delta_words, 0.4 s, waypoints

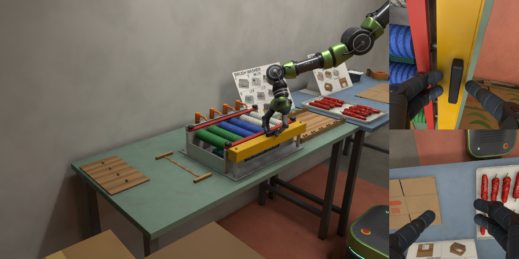R 1187 369 2052, 0 100 0, -76 0 -65, 53, tips 0 -35 145, 12 35 147, -12 35 147. L 323 580 1364, -25 96 -13, 65 7 -76, 30, tips 0 24 145, 12 -23 146, -12 -22 146. Base. Camera 719, 0 39 92, 100 0 0

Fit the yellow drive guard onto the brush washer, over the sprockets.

R right 0 tipaway 0 open 1t500500500m500500500 L up 5 open 2t500500500i500499502m500500500 B500500500
